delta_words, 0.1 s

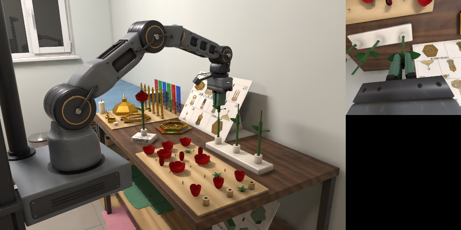R 181 271 1102, 0 100 0, -53 0 85, 11. Base. Camera 476, -1 28 96, 100 2 0

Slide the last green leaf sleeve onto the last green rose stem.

R down 23 tipaway 0 close 11 B500500500
